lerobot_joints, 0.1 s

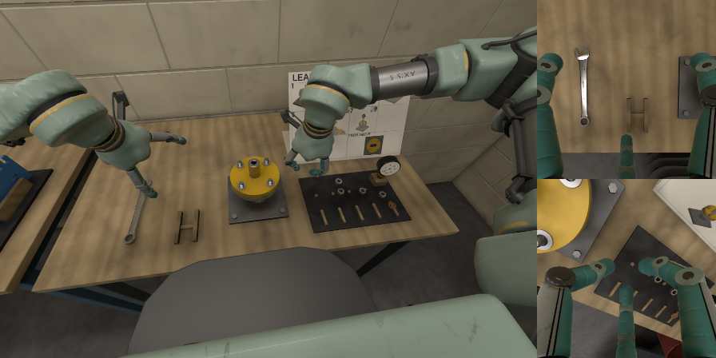R joints 105 38 -106 122 -124 94 -40, 461 -165 971, 20 -4 -98, 8 -100 5, 32, tips 0 -24 147, 21 12 147, -21 12 147. L joints 108 51 -100 132 -138 97 -7, 478 215 1030, 48 0 -88, 43 -87 23, 142, tips 0 82 147, 71 -41 147, -71 -41 147. Torso joints 363. Base. Head -8 52. Camera 101 -11 1391, 61 -9 -79, -14 -99 0
{"right_j1.pos": 105.1, "right_j2.pos": 38.4, "right_j3.pos": -106.3, "right_j4.pos": 121.8, "right_j5.pos": -124.0, "right_j6.pos": 94.1, "right_j7.pos": -39.5, "right_grip.pos": 23, "right_thumb_x.pos": 0.0, "right_thumb_y.pos": -24.0, "right_thumb_z.pos": 146.8, "right_index_x.pos": 20.9, "right_index_y.pos": 12.2, "right_index_z.pos": 146.8, "right_middle_x.pos": -20.9, "right_middle_y.pos": 11.9, "right_middle_z.pos": 146.9, "left_j1.pos": 107.6, "left_j2.pos": 51.1, "left_j3.pos": -100.5, "left_j4.pos": 132.4, "left_j5.pos": -137.7, "left_j6.pos": 96.9, "left_j7.pos": -6.7, "left_grip.pos": 100, "left_thumb_x.pos": 0.0, "left_thumb_y.pos": 81.8, "left_thumb_z.pos": 146.8, "left_index_x.pos": 70.6, "left_index_y.pos": -41.0, "left_index_z.pos": 146.6, "left_middle_x.pos": -71.1, "left_middle_y.pos": -40.9, "left_middle_z.pos": 146.7, "t1.pos": 362.8, "forward.pos": 0.0, "left.pos": 0.0, "turn_left.pos": 0.0, "pan.pos": -8.2, "tilt.pos": 51.6}

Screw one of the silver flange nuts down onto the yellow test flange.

{"right_j1.pos": 103.6, "right_j2.pos": 45.9, "right_j3.pos": -111.1, "right_j4.pos": 125.9, "right_j5.pos": -134.8, "right_j6.pos": 90.6, "right_j7.pos": -38.8, "right_grip.pos": 23, "right_thumb_x.pos": 0.0, "right_thumb_y.pos": -24.5, "right_thumb_z.pos": 146.9, "right_index_x.pos": 21.6, "right_index_y.pos": 12.1, "right_index_z.pos": 146.1, "right_middle_x.pos": -20.8, "right_middle_y.pos": 11.8, "right_middle_z.pos": 147.0, "left_j1.pos": 107.6, "left_j2.pos": 51.1, "left_j3.pos": -100.5, "left_j4.pos": 132.3, "left_j5.pos": -137.7, "left_j6.pos": 96.9, "left_j7.pos": -6.7, "left_grip.pos": 100, "left_thumb_x.pos": 0.0, "left_thumb_y.pos": 81.6, "left_thumb_z.pos": 147.3, "left_index_x.pos": 70.5, "left_index_y.pos": -40.9, "left_index_z.pos": 146.6, "left_middle_x.pos": -70.4, "left_middle_y.pos": -41.2, "left_middle_z.pos": 146.4, "t1.pos": 362.8, "forward.pos": 0.1, "left.pos": 0.2, "turn_left.pos": 0.0, "pan.pos": -8.1, "tilt.pos": 51.6}
